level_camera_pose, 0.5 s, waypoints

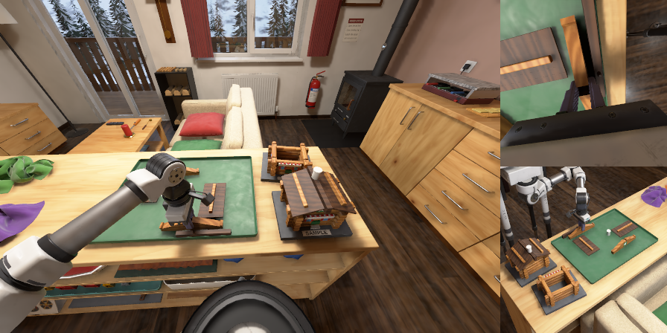R -189 483 278, 0 100 0, 5 0 -100, 20. Base. Camera 530, 0 67 74, 100 0 0
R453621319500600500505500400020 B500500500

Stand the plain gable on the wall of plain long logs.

R454612321500600500505500400011
